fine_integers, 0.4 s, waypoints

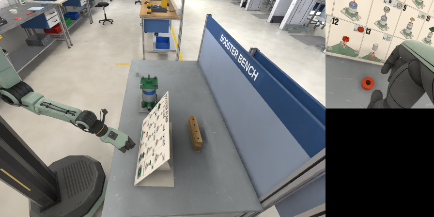R 447 -332 40, 18 9 -98, 58 -82 3, 25, tips 22 25 128, 22 87 130, 8 53 90, -13 48 80. Base. Camera 317 -859 808, 42 60 -68, 84 -54 4
44672,-33221,3960,-29462,-9441,-3178,2543,2192,2524,12826,2215,8698,13028,779,5256,8987,-1343,4815,7986,0,0,0

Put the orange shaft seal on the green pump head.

46487,-32847,274,-29479,-9464,-3288,2432,2195,2714,12825,2215,8449,13028,812,5255,8967,-1343,4808,8036,6,0,-3
